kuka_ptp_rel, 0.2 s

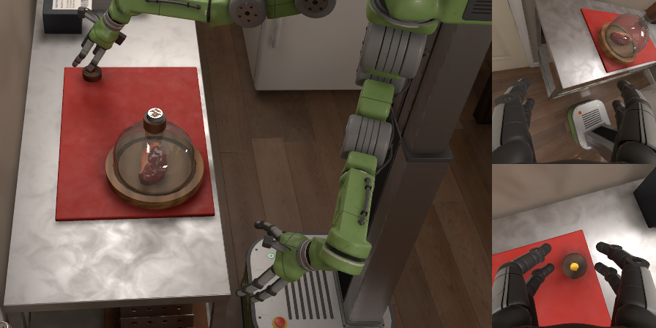R joints 12 23 32 33 19 -68 109, 723 -334 80, 50 -10 -86, -21 -98 0, 68, tips 18 -42 147, 18 42 147, -18 42 147, -18 -42 147. L joints 72 -37 87 49 100 -145 76, 324 426 170, 52 -44 -73, -30 -90 33, 126, tips 18 74 147, 18 -74 147, -18 -74 147, -18 74 147. Torso joints 795. Base. Camera 544 1321 1414, -13 -68 -72, -99 8 10

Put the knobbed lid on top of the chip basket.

R: PTP_REL {A1 -0.03, A2 0.85, A3 -0.99, A4 -2.23, A5 -0.94, A6 2.88, A7 -0.91}
R: GRIP(68.3)
L: PTP_REL {A1 -0.01, A2 0.59, A3 -1.63, A4 0.43, A5 -0.91, A6 0.96, A7 -1.18}
SET_torso({t1 7.1})
